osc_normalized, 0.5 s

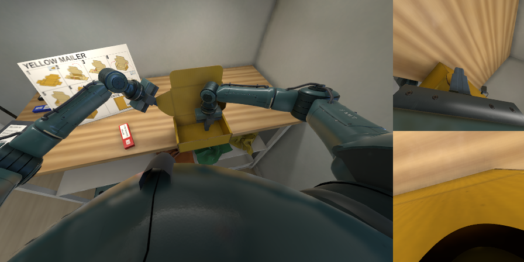R 472 -150 795, -1 0 -100, -3 -100 0, 0. L 551 37 913, 27 -54 -80, 48 -65 59, 0. Base. Head -13 54. Camera 98 -16 1303, 58 -13 -80, -22 -98 0

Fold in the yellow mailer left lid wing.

[0.000, 0.000, 0.000, 0.000, 0.000, 0.000, 1.00, -0.412, -0.094, 0.045, 0.088, -0.223, -0.196, 1.00, 0.000, 0.000, 0.000, 0.000, 0.000]
